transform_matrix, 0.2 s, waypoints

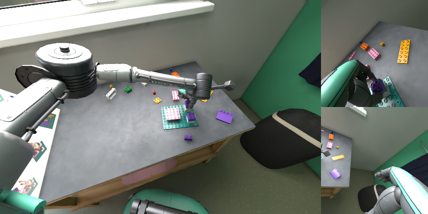R 396 -339 376, 0 0 -100, 100 0 0, 96, tips 15 -12 123, 21 106 124, 4 106 125, -13 107 122, -28 104 102. L 559 -17 59, -1 0 -100, -95 -30 1, 15, tips 15 -26 124, 16 -67 125, 7 -45 63, -10 -43 56, -22 -42 51. Base. Head 12 40. Camera 176 17 506, 59 16 -79, 20 -98 -5
right matrix: 0.001 1.000 -0.003 0.396 1.000 -0.001 0.002 -0.339 0.002 -0.003 -1.000 0.376; gripper: 0.096; thumb: 0.015 -0.012 0.123; index: 0.021 0.106 0.124; middle: 0.004 0.106 0.125; ring: -0.013 0.107 0.122; little: -0.028 0.104 0.102
left matrix: 0.304 -0.953 -0.007 0.559 -0.953 -0.304 0.004 -0.017 -0.006 0.006 -1.000 0.059; gripper: 0.015; thumb: 0.015 -0.026 0.124; index: 0.016 -0.067 0.125; middle: 0.007 -0.045 0.063; ring: -0.010 -0.043 0.056; little: -0.022 -0.042 0.051
base: 0.000 0.000 0.000
head: 0.210 0.697

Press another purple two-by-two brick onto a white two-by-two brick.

right matrix: 0.001 1.000 0.000 0.395 1.000 -0.001 0.001 -0.339 0.001 0.000 -1.000 0.376
left matrix: 0.303 -0.953 -0.004 0.559 -0.953 -0.303 0.000 -0.017 -0.001 0.004 -1.000 0.057; gripper: 0.001; thumb: 0.016 -0.040 0.120; index: 0.017 -0.054 0.121; ring: -0.010 -0.044 0.055; little: -0.021 -0.040 0.052
base: -0.001 0.000 0.001
